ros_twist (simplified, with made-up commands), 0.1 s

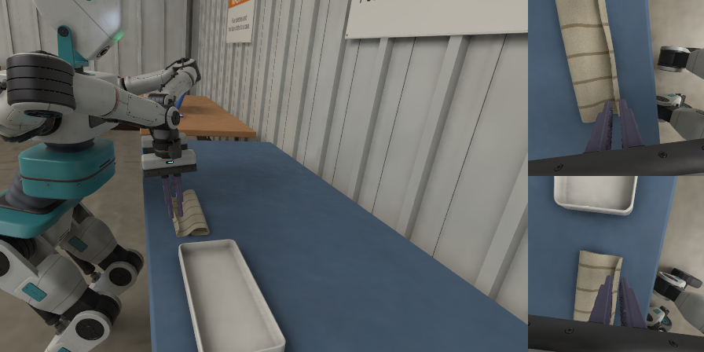R 395 -189 55, 12 4 -99, -95 -28 -13, 13. L 342 -15 57, 12 3 -99, -95 -29 -12, 13. Base. Camera 547 -992 465, 9 94 -33, 99 -5 11

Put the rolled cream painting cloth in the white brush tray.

right_twist: {linear: {x: 0.078, y: 0.171, z: 0.048}, angular: {x: -0.06, y: 0.32, z: -0.02}}
right_gripper: {position: 0.053}
left_twist: {linear: {x: 0.019, y: 0.188, z: 0.100}, angular: {x: -0.08, y: 0.27, z: 0.00}}
left_gripper: {position: 0.040}
cmd_vel: {linear: {x: 0.000, y: 0.000}, angular: {z: 0.00}}
